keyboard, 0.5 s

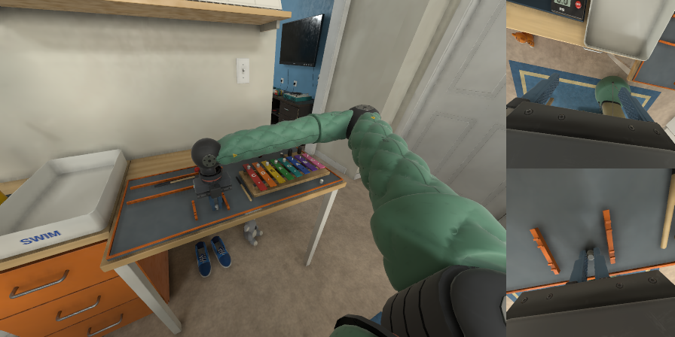R -126 441 418, 0 100 0, 91 -1 41, 13. L -655 154 203, 0 100 0, 92 0 40, 110. Base. Head -24 34. Camera 1225, 0 56 83, 100 -1 0

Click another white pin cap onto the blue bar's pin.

R> r17 x13
